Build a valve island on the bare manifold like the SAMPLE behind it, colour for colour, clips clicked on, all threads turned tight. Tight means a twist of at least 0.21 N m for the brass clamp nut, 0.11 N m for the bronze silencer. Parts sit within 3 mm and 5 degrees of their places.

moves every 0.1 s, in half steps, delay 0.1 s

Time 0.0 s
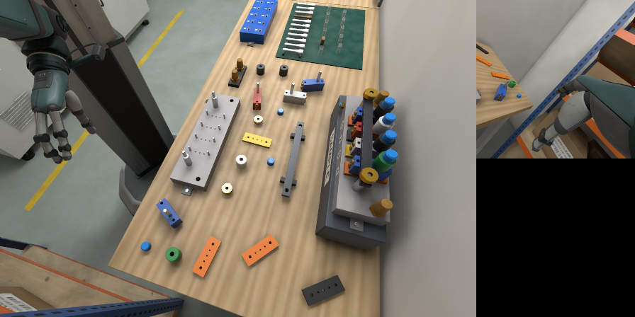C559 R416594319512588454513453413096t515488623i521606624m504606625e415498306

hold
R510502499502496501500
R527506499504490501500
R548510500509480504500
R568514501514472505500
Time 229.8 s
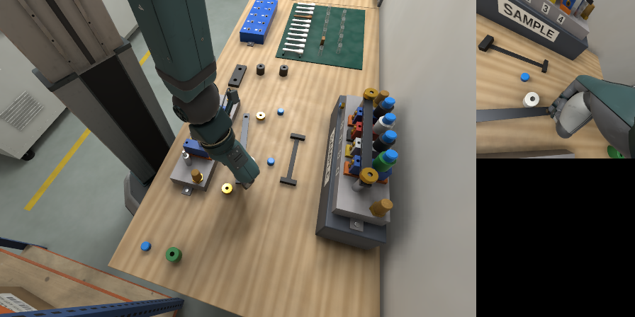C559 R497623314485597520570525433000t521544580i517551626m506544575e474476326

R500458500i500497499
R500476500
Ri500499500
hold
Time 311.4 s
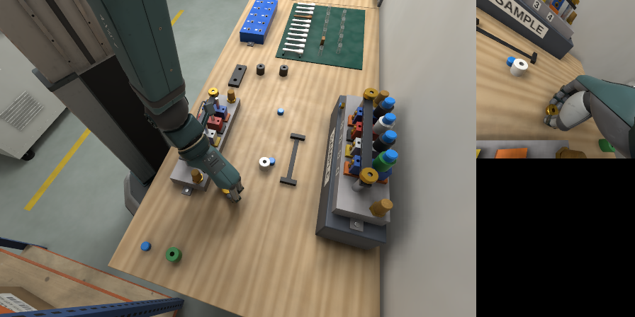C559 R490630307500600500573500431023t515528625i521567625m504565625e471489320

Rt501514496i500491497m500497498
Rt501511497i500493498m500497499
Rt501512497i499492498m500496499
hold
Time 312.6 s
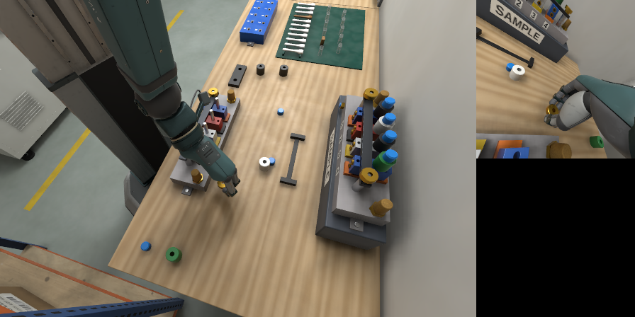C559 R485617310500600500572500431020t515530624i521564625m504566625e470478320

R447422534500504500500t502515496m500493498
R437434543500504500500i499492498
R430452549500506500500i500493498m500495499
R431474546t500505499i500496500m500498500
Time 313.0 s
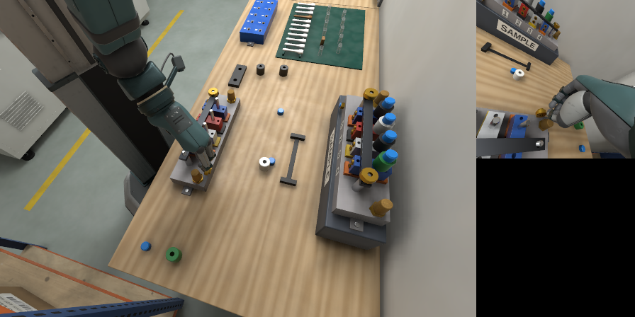C559 R474605318500600499570499429000t517543621i521556623m504559623e466467321

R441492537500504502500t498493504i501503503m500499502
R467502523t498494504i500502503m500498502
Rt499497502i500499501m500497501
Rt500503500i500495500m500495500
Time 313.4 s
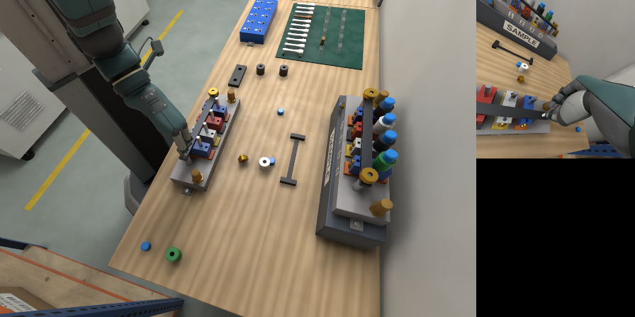C559 R466604323500600500569500428003t515538624i521557625m504557625e465469319

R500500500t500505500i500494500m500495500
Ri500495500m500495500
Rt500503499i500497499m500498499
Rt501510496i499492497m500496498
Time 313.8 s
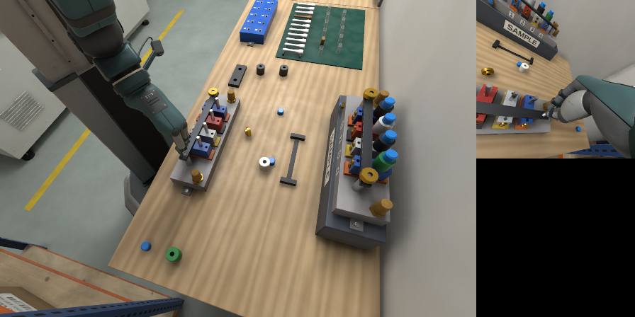C559 R466604323500600500569500428000t515542625i521553626m504552625e465468319

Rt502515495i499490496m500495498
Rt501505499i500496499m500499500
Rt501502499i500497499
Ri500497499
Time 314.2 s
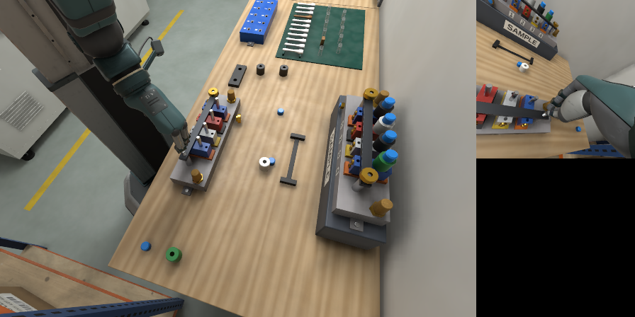C559 R466604323500600500569500428000t515543624i521552626m504551625e465468319

hold
hold
Rt502501500i500503501m500501500
Rt523513495i502528504m500508504
Rt541526485i506563494m498546507
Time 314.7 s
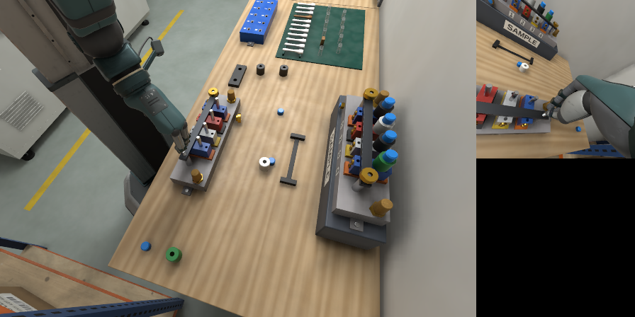C559 R466604323499600500569500428000t529549622i523570629m504557628e465468319

Rt543538471i504575477m500580494
Rt523543461i502558471m501581478
Rt501537465i500531476m502554472
Rt494522478i500513487
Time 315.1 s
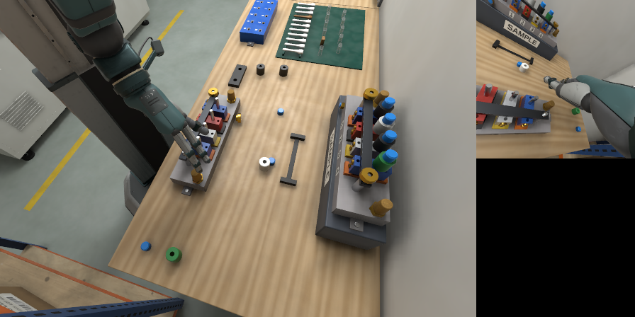C559 R466604323500600500569500428031t562597580i526639603m504647609e465468319

Rt496508492i499502498m500507493
Rt498494505i494481515m499481513
Rt493479512i491446526m499433519
Rt483465511i492422520m501403487
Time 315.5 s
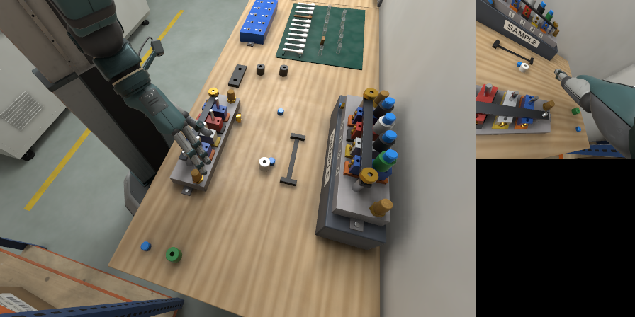C559 R466604323500600500569500428011t556594584i520616620m503622622e465468319

Rt471457501i498433505m503423457
Rt473464494i501463497m501463453
Rt480477493
Rt490488498i500498499m501498491
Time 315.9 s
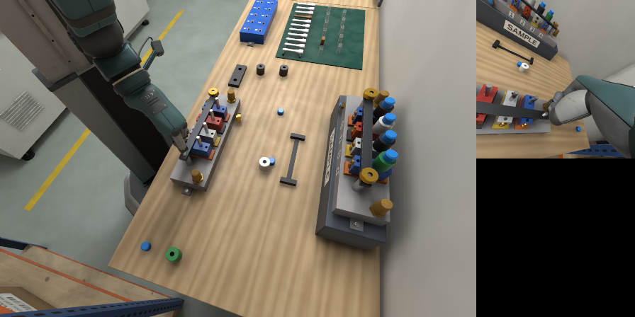C559 R466604323500600500569500428000t525547583i517550625m506544576e465468319

Rt496497497
R503492505500498500500t498498498i500499500
R511480512503494503500i500498499
R525472525508488508500i500499500
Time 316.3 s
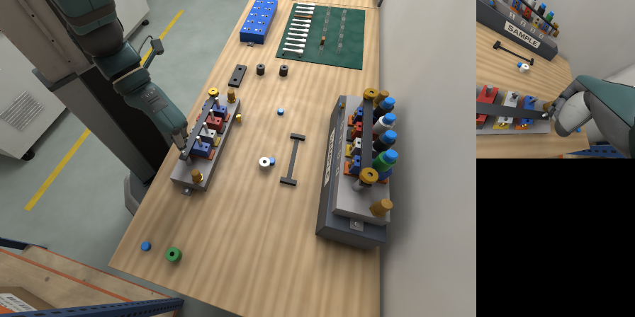C559 R467602324499600501570501429000t522544581i517548624m506544574e466466321

R541474539511480512500
R550482551514476515500
R555492556515474517500
R558502558513472519500
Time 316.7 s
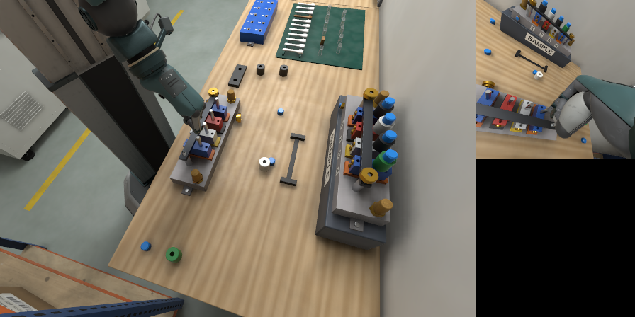C559 R476598334488599508580515442000t521544581i517548625m506544574e471455333

R558512560513472519500
R561524561513474519500
R562536565512474522500
R562548567512474522500
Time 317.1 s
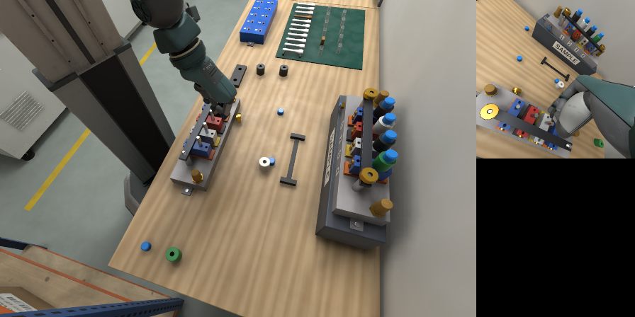C559 R489604348468594513586534463000t521544581i517548625m506544574e479456346

R562554567510474522500
R562558565508476523500
R559558562507478521500
R543554549504484517500
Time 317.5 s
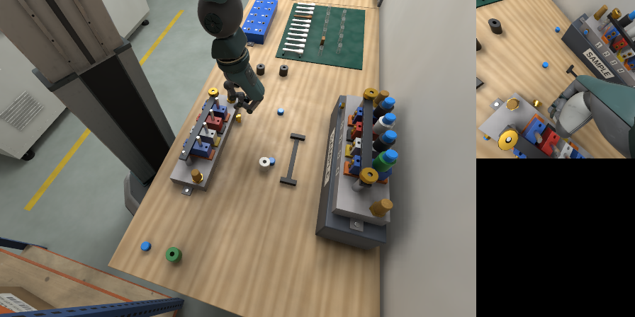C559 R499615359453588512585548478000t521544581i517548625m506544574e488467358

R523546527502492510500
R509532510
hold
hold
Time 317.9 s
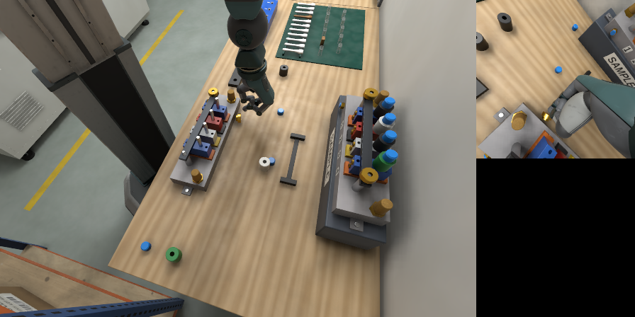C559 R502621363449585511583552482000t521544581i517548625m506544574e491475362

hold
R500500500500498500500
hold
hold
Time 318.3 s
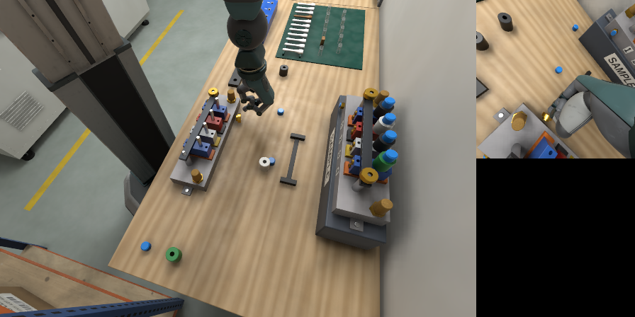C559 R502621363449585511583552483000t521544581i517548625m506544574e491475362

hold
R500500500500494498500
R500500502497486497500
R500502502497478497500
R500504502497472497500
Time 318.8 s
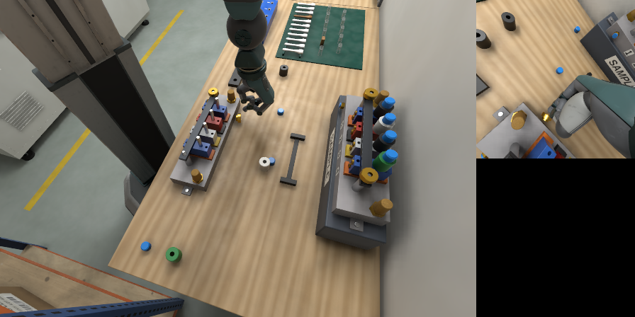C559 R502622363450586506585551488000t521544581i517548625m506544574e491475362

R500504502495468495500
R499504504495466495500
R499504504495466495500
R499506504495466495500
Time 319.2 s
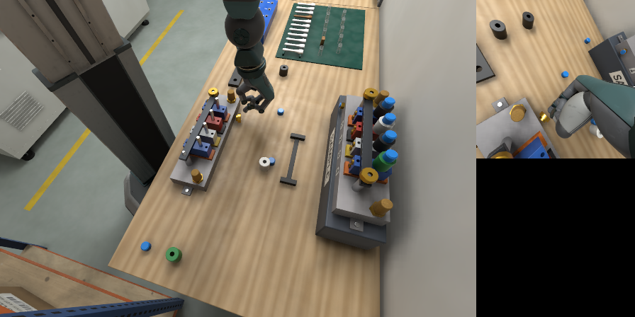C559 R502623363452588492587548506000t521544581i517548625m506544574e491475364

R499506504495466495500
R499508502495470495500
R497514503495476497500
R499522502498482499500
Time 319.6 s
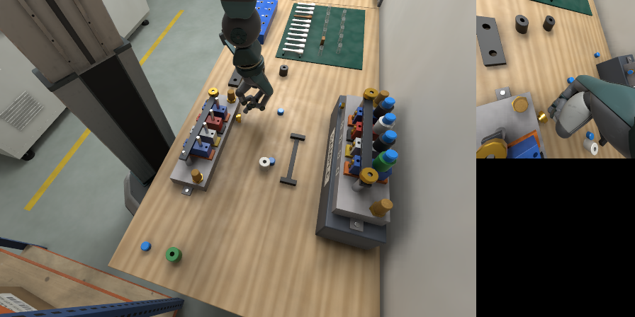C559 R502625363459588477585546526000t521544581i517548625m506544574e492477366

R500526500498490499500
R500524500
R500514500
R498506500500500500500
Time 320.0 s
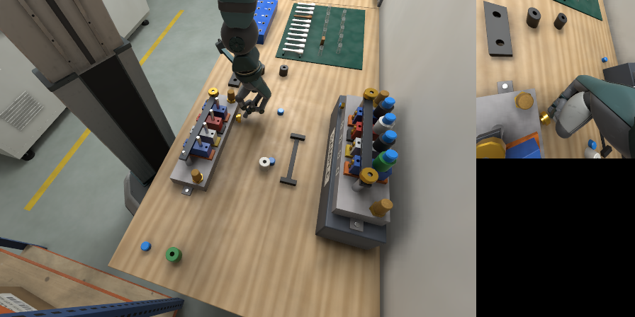C559 R503629363461588474584546529000t521544581i517548625m506544574e493481366

hold
R500500500
hold
R496498501
R492498502
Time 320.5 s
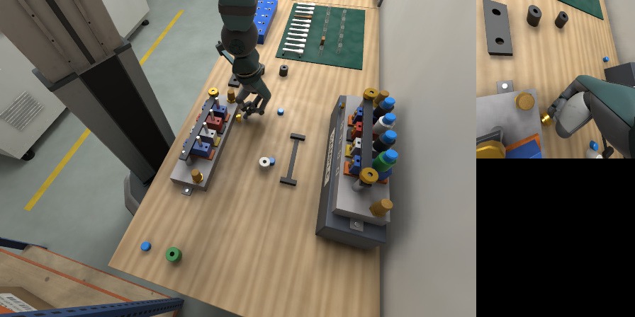C559 R502629363461588474584546529000t521544581i517548625m506544574e493481366

R490500502
R490500502
R491500504500498500500
R491500504
